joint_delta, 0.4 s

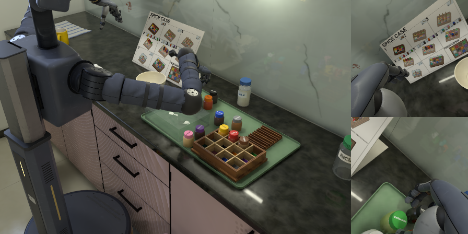R joints 69 52 -67 100 50 -73 51, 615 -268 91, 0 0 -100, 100 -7 0, 48, tips 15 15 124, 24 78 125, 7 78 125, -10 40 66, -21 39 59. L joints 107 44 -70 116 80 -102 69, 479 149 333, 0 0 -100, -100 0 0, 96, tips 15 12 123, 21 -106 124, 4 -106 125, -13 -107 122, -28 -104 102. Torso joints 632. Base. Camera -621 -1148 960, 63 52 -57, 64 -77 0

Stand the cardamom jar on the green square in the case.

R473500493500476523513486t500507500i500493500m500491500l500500499 B500500500
